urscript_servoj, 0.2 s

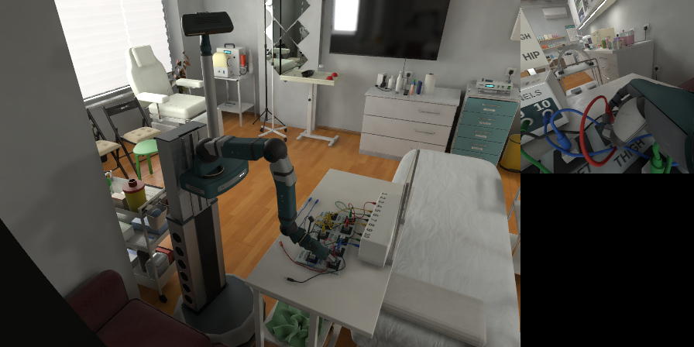R joints -4 71 104 -59 63, 663 80 895, 55 58 -60, 75 -66 6, 0, tips 17 37 106, 18 61 109, 6 45 63. Torso joints 796. Base. Camera 1026 -962 1915, -51 71 -49, 82 57 -3
servoj([-0.0705, 1.2422, 1.8186, -1.0270, 1.0971])
rq_move(254)
set_thumb([0.017, 0.037, 0.106])
set_index([0.018, 0.061, 0.109])
set_middle([0.006, 0.045, 0.063])
set_torso([0.796])
set_base([0.000, 0.000, 0.0000])

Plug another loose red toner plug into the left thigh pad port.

servoj([-0.0662, 1.2394, 1.8263, -1.0319, 1.0966])
rq_move(241)
set_thumb([0.017, 0.033, 0.106])
set_index([0.017, 0.064, 0.108])
set_middle([0.006, 0.045, 0.062])
set_base([0.000, 0.000, -0.0001])
